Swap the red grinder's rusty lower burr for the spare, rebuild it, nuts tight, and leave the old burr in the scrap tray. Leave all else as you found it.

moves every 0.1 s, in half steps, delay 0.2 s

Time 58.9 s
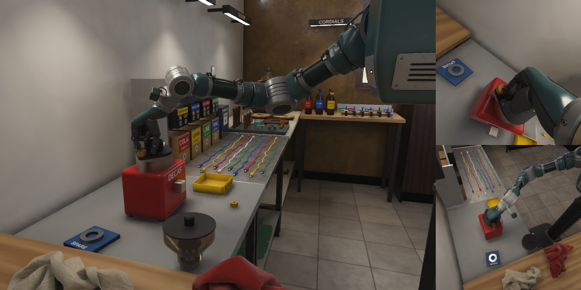C514 R447559465499600500406499533016t514526624i514570626m506543574r490541566l478539559e545523488

R489496532
R512496551
R531498538
R533500509t495505499i500501500
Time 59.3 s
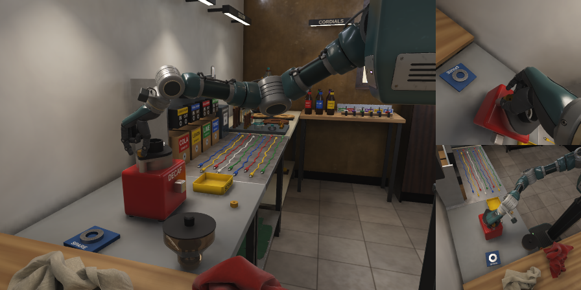C514 R442559463500600500405500533016t517524625i515567625m506543574r490541566l478539559e543521486

R514500465t498502499
R489500444
R472498459
R470498490t501500500i501496499
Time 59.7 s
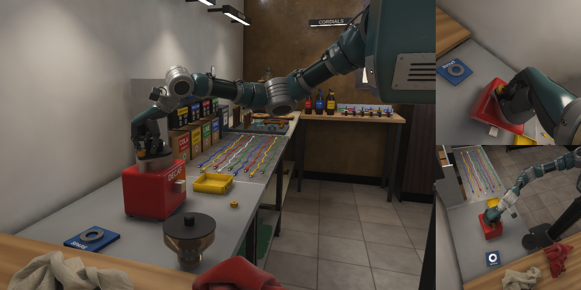C514 R447559465499600500406499533016t515526624i515571626m506543574r490541566l478539559e545523487

R489498532i500498500e497484509
R512498551i500499500
R531498540t498501500
R535500510t494504499
